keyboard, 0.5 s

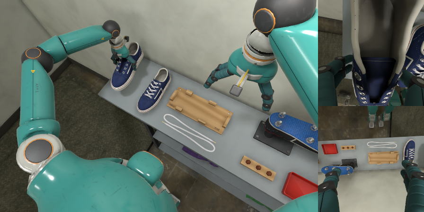R 149 431 230, 0 100 0, -84 0 54, 126, tips 0 -75 146, 12 74 147, -12 74 147. L -253 778 608, 0 100 -1, 90 0 -44, 77, tips 0 49 145, 12 -44 147, -12 -46 147. Base. Camera 1693, -9 90 42, 99 10 0

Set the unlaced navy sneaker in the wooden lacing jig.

L> d83 r10 s48 q20 x15
